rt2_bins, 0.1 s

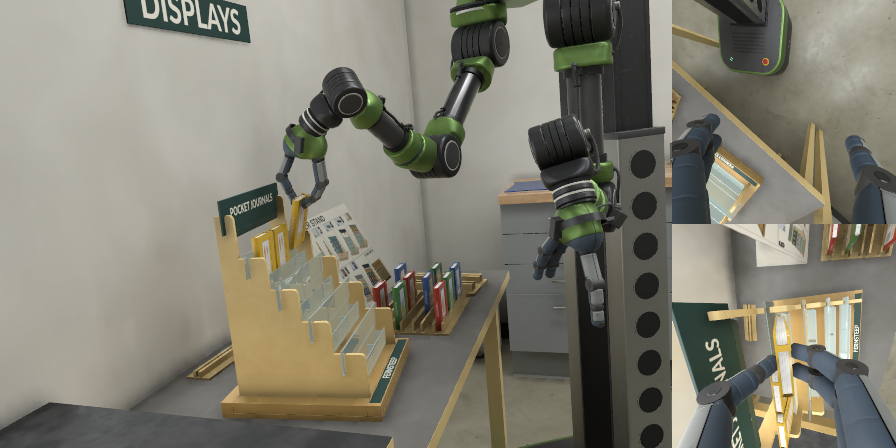R 637 75 365, 18 -18 -97, -86 45 -24, 9, tips 0 -13 145, 12 13 146, -12 14 146. L 281 463 206, 0 -26 -97, 0 97 -26, 126, tips 0 75 145, 12 -74 147, -12 -74 147. Base. Camera 793 1304 504, -18 -97 -16, -97 20 -11

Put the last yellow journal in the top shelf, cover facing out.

0 128 128 124 128 128 128 255 128 128 128 128 128 128 128 128 128 128 128 128 128 128 128 0 128 128 128 128 128 128 128 128 128 128 128 128
